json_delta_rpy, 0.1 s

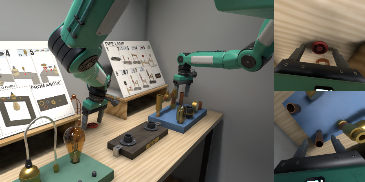R 659 -360 90, 1 0 -100, 0 100 0, 70. L 659 173 22, 19 9 -98, -42 91 1, 85. Base. Camera -176 481 427, 81 -52 -27, -53 -85 5

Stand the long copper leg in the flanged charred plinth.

{"left": {"position": {"x": -0.9, "y": 0.0, "z": -1.0}}}
